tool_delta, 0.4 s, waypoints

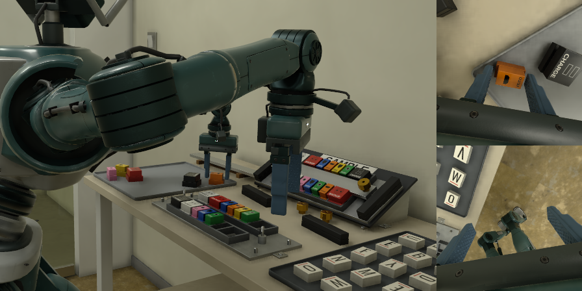R 108 223 767, 0 100 0, -29 0 -96, 110. L 9 400 1570, -2 100 0, -99 -2 16, 50. Base. Camera 435, 1 19 98, 100 -3 0

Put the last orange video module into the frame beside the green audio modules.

R500500500 L500501502500500501476 B500500500
